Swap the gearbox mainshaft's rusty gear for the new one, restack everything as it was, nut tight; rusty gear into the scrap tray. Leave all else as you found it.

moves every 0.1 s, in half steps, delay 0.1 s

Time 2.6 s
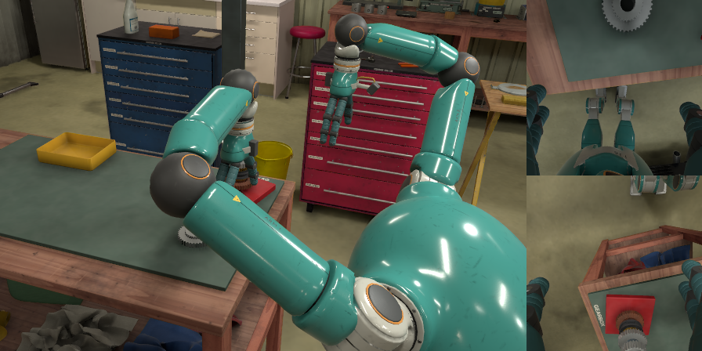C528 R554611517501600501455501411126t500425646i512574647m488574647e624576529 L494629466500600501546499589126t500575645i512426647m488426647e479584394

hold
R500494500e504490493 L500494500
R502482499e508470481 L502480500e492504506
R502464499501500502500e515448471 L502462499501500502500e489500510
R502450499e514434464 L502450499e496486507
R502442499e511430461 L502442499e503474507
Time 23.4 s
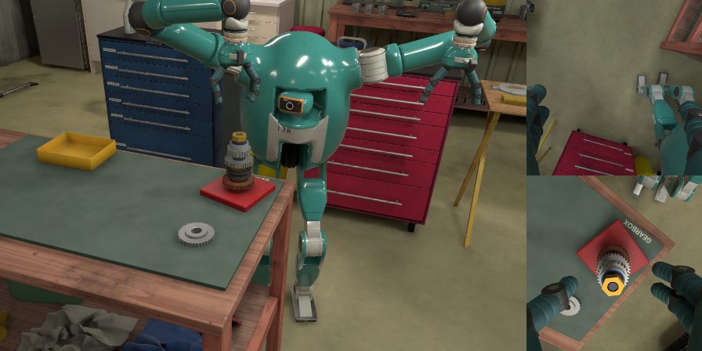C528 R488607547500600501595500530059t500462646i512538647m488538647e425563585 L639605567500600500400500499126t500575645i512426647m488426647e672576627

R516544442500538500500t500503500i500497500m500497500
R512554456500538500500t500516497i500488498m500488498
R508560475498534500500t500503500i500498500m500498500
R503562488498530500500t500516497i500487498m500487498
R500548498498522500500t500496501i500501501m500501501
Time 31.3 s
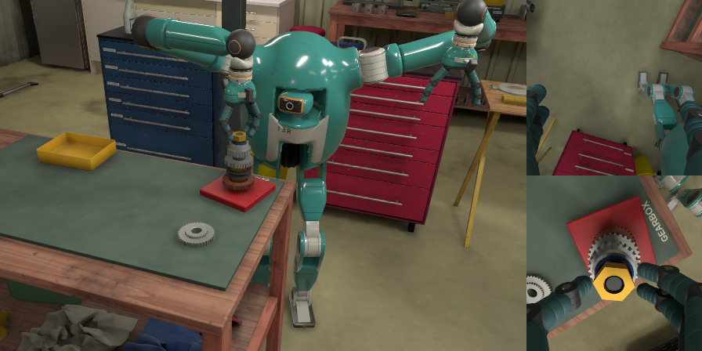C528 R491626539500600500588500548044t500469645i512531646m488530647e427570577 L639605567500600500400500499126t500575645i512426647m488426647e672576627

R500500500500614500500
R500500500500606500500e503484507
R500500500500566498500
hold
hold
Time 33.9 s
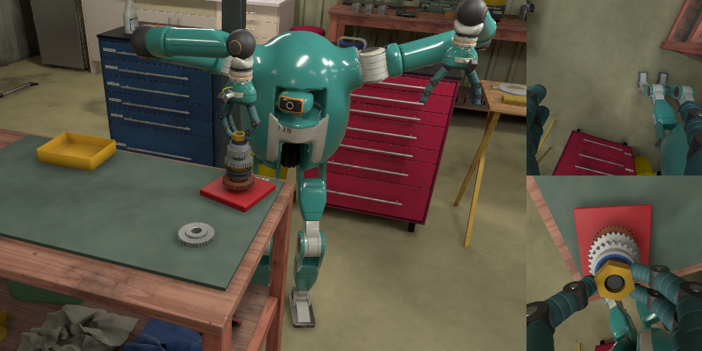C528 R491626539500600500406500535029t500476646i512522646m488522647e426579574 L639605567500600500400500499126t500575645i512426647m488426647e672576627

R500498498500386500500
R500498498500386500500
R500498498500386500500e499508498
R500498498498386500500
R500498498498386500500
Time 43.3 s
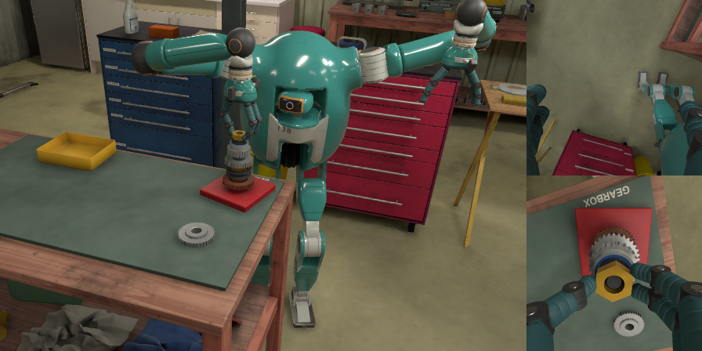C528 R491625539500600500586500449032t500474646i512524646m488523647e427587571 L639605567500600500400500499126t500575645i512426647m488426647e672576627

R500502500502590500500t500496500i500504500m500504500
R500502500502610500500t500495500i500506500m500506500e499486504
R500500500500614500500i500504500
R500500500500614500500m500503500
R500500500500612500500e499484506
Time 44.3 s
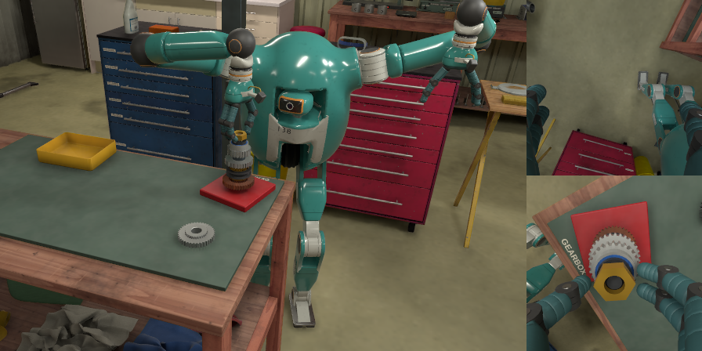C528 R491625539500600500421500438045t500468646i512530646m488530647e427581573 L639605567500600500400500499126t500575645i512426647m488426647e672576627

R500500500500614500500
R500502500502616500500
R500500500500612500500e501482506
R500500500500614500500
R500498502500614500500
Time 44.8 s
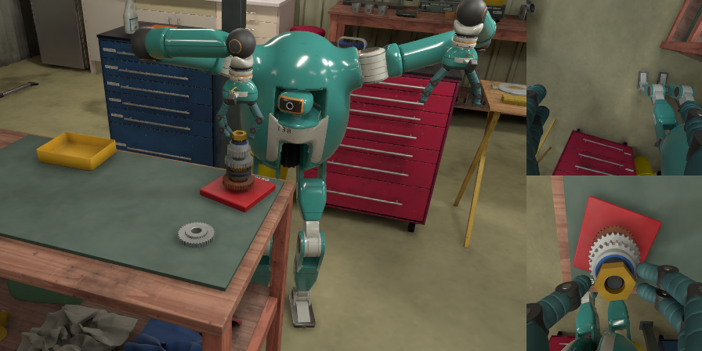C528 R491625539500600500408500539045t500468646i512530646m488530647e427577574 L639605567500600500400500499126t500575645i512426647m488426647e672576627

R500498500500612500500
R500500500500612500500
R500500500500614500500e501484506
R500500500500614500500
R500500500500614500500
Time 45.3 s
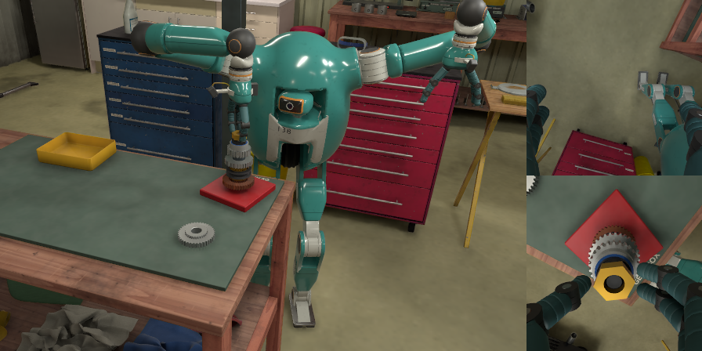C528 R491625539500600500490500599045t500468646i512530646m488530647e427573576 L639605567500600500400500499126t500575645i512426647m488426647e672576627

R498502500502614500500e503486503
R500498500500612500500
R500498500500614500500
R500504500500614500500
R500500498500614500500e502484509
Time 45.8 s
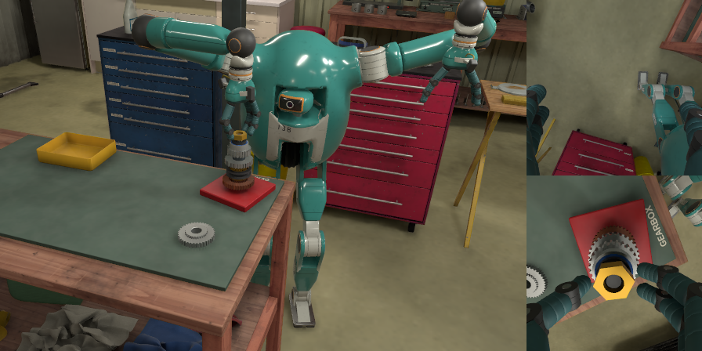C528 R491625539500600501583500556045t500468646i512530646m488530647e427570577 L639605567500600500400500499126t500575645i512426647m488426647e672575627

R500498500500614500500
R500498502500606500500
R500494500498564500500
R500502500500522500500
R500502500
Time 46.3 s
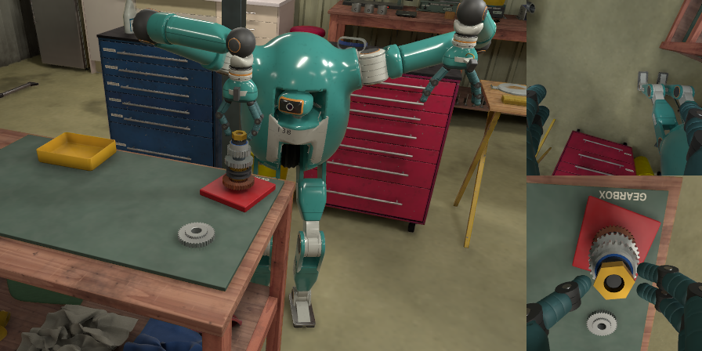C528 R491625539500600500597500477045t500468646i512530646m488530647e428568578 L639605567500600500400500499126t500575645i512426647m488426647e672577627

hold
Rt500505499i500496500m500495499
Rt500513499i500488500m500487499
Rt500513500m500488500
Rt500499500i500488500m500489500
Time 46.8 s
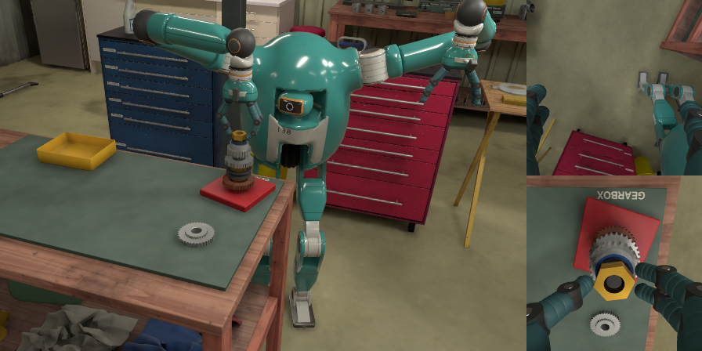C528 R491625539500600500597500477031t500474646i512523647m488522647e428568578 L639605567500600500400500499126t500575645i512426647m488426647e672577627

R502502499500492500500t500503498i500500499m500500499
R502502499500454500500t500509497i500498498m500497498
R500502500500410500500t500515495i500496497m500496497
R500500500500390500500i500495498m500495498e499508496
R502500500500386500500t500514496i500493498m500493498
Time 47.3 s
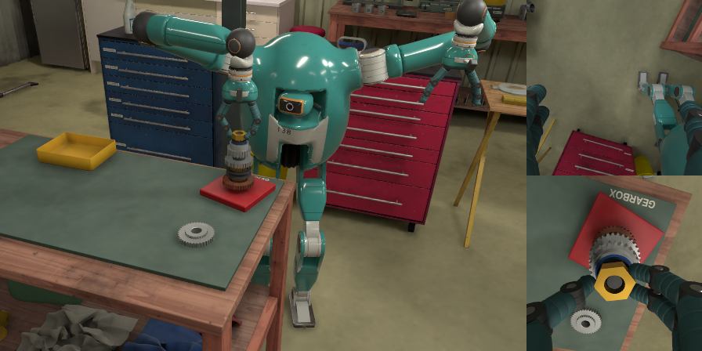C528 R491625539500600500595500531030t500475645i512522646m488522646e427570577 L639605567500600500400500499126t500575645i512426647m488426647e672577627

R502500500500384500500m500492498
R502500500500386500500
R504500501500386500500e502512492
R504500501500386500500
R501500502500386500500
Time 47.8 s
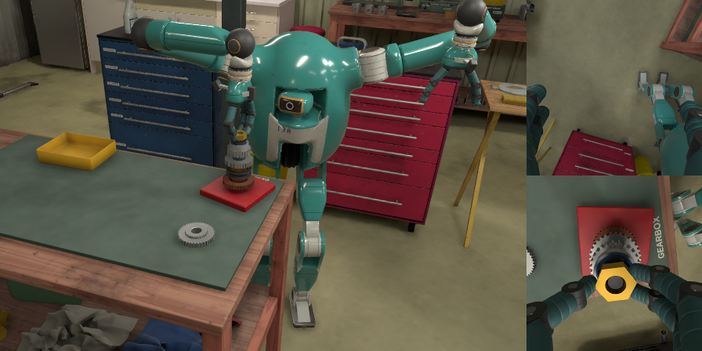C528 R491625539500600500518500598030t500475645i512522646m488522646e427573576 L639605567500600500400500499126t500575645i512426647m488426647e672576627

R501500502500386500500e499510496
R501500502500386500500
R501500502500386500500
R500500502500386500500
R500500502500384500500e499508498
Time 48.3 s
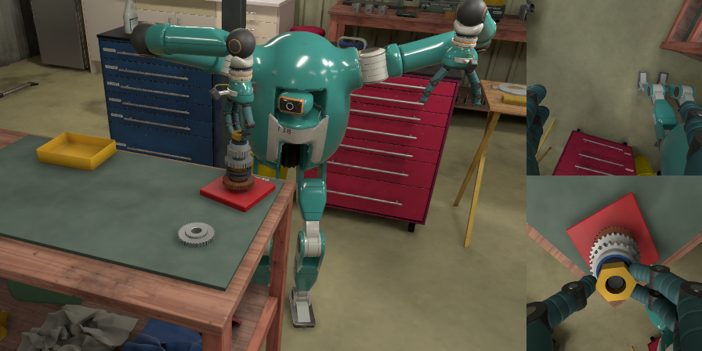C528 R491625539500600500422500562030t500475645i512522646m488522646e427577574 L639605567500600500400500499126t500575645i512426647m488426647e672576627

R500500502500386500500
R500500502500388500500
R498500501500386500500
R498500501500386500500
R498500500500388500500e499510498
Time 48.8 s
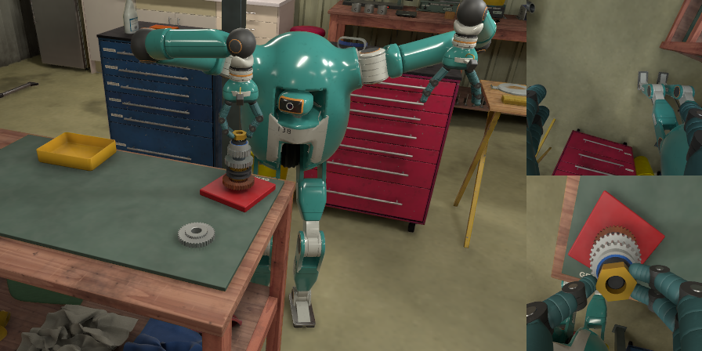C528 R491625539500600500404500472030t500475645i512522646m488522646e427581573 L639605567500600500400500499126t500575645i512426647m488426647e672576627

R498500500500386500500
R498500500498386500500
R499500498500384500500e499514496
R499500498500386500500
R500498498500388500500
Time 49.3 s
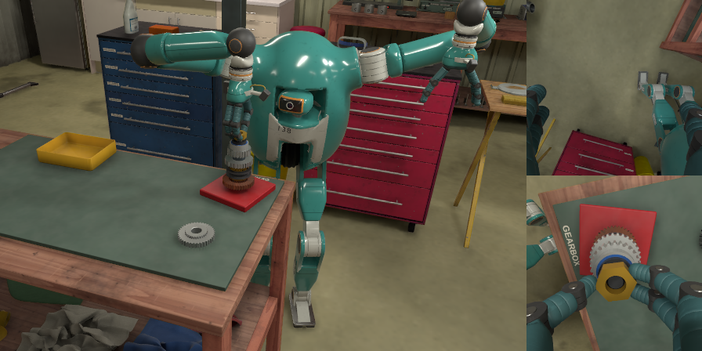C528 R491625539500600500479500402030t500475645i512522646m488522646e427584572 L639605567500600500400500499126t500575645i512426647m488426647e672576627

R500498498500388500500e501508496
R500496498500386500500
R500496498499386498500
R502494499499394498500
R502494499500434500500
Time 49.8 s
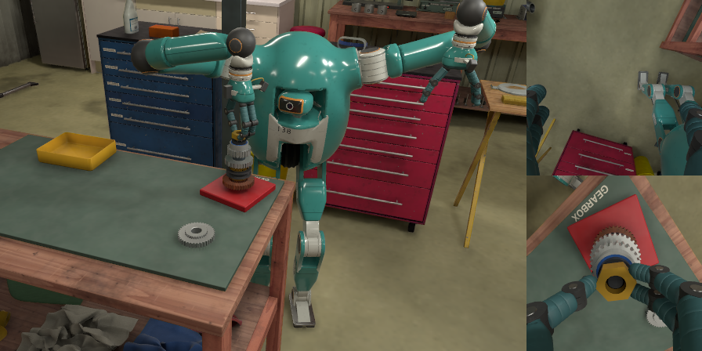C528 R491625539500600500575500434030t500475645i512522646m488522646e427588571 L639605567500600500400500499126t500575645i512426647m488426647e672576627

R502496499500476500500
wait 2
R502498499t500510497i500495499m500493498
R502498500t500503499i500498499m500498499
R500500500t500499500i500501500m500501500
R500500500500508500500t500498500i500502500m500502500
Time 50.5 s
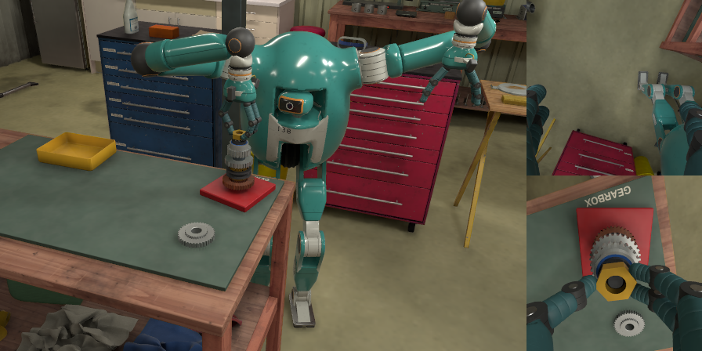C528 R491625539500600500587500450032t500474646i512523646m488523646e427588571 L639605567500600500400500499126t500575645i512426647m488426647e672576627

R500500500500548500500t500497500i500503500m500503500e499488504
R502500500500590500500t500496500i500504500m500504500
R500500500500608500500t500496500i500506500m500505500
R500502498500612500500i500506500m500504500
R500502498502614500500i500503500m500503500e501484504
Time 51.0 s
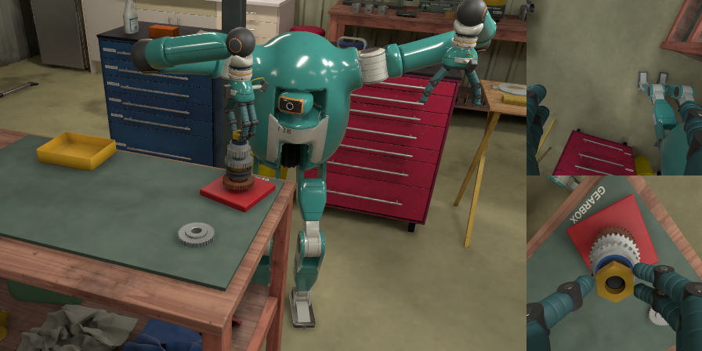C528 R491625539500600500527500404042t500469646i512529646m488528646e427585571 L639605567500600500400500499126t500575645i512426647m488426647e672576627

R502500499502614500500
R502498500500614500500
R500502500500614500500
R498500500500614500500e498482508
R500500500500616500500
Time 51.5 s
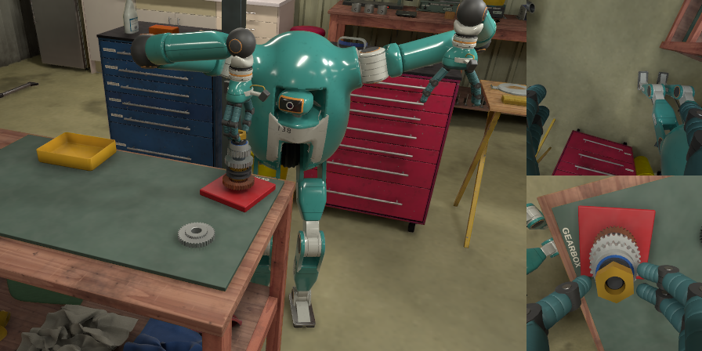C528 R491625539500600500437500423044t500469646i512530646m488530646e427581573 L639605567500600500400500499126t500575645i512426647m488426647e672576627

R500498500500612500500
R500500500500612500500
R500500500500614500500e501482506
R500500500500614500500
R500500500500614500500
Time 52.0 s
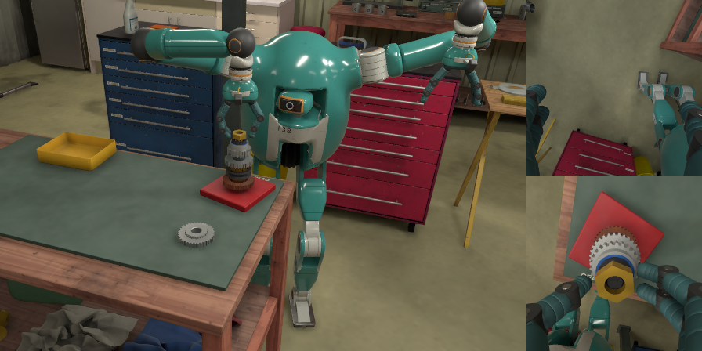C528 R491625539500600500404500529044t500469646i512530646m488530646e427578574 L639605567500600500400500499126t500575645i512426647m488426647e672576627

R500498500500614500500
R500500500502614500500
R500500500500614500500e501484506
R500500500500616500500
R500500500500614500500
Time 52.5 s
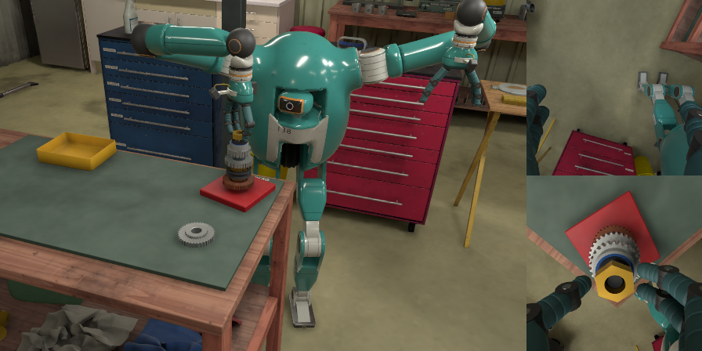C528 R491625539500600500480500598044t500469646i512530646m488530646e427574576 L639605567500600500400500499126t500575645i512426647m488426647e672576627

R500500500502612500500
R500498500500614500500e503484505
R500500500500612500500
R500500500500614500500
R498504500502614500500e504486507
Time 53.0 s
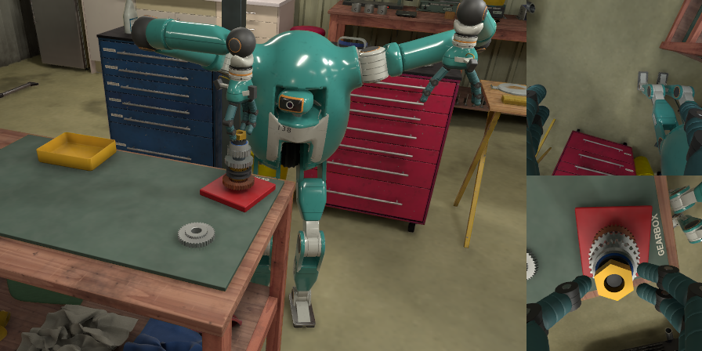C528 R491625539500600500577500564044t500469646i512530646m488530646e427571577 L639605567500600500400500499126t500575645i512426647m488426647e672575627

R500500500500612500500
R500498500500614500500
R500496500500606500500
R500500500500566500500
hold
